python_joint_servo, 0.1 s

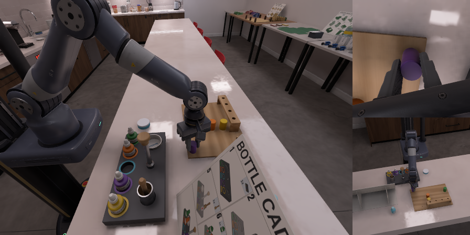R joints 10 55 69 0 57 58, 594 -93 38, -1 0 -100, -93 -37 1, 28. Torso joints 565. Base. Camera 527 -490 508, 2 77 -63, 100 -6 -4
arm.servo_j([0.172, 0.957, 1.205, -0.005, 0.986, 1.020])
arm.gripper.move(0.028)
torso.move(0.565)
base.move(0.000, 0.000, 0.000)

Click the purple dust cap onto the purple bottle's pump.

arm.servo_j([0.171, 0.953, 1.204, -0.006, 0.991, 1.020])
arm.gripper.move(0.000)
